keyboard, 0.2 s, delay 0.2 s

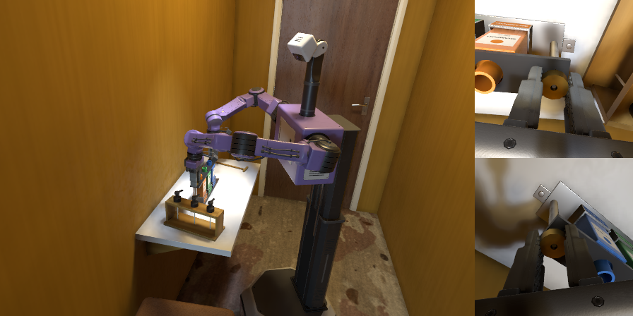R -94 736 1566, 0 100 0, 59 0 -81, 25. L -155 736 1282, 0 100 0, -29 0 -96, 26. Base. Camera 879, 2 43 90, 100 -5 0

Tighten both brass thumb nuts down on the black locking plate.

R> z12 L> z11
